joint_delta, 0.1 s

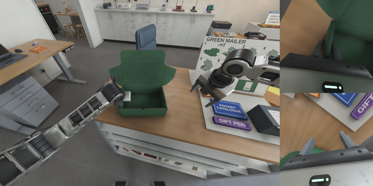R joints 84 68 -89 118 75 -80 111, 424 -282 971, 22 -1 -98, -84 -51 -18, 83. L joints 31 22 -48 109 13 -91 51, 482 100 886, 54 0 -84, 0 -100 0, 29. Torso joints 451. Base. Head 0 47. Camera 120 0 1324, 68 0 -73, 0 -100 0

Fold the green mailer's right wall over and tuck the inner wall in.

R488561521422575507487509 L498501500501499503501509 E500500
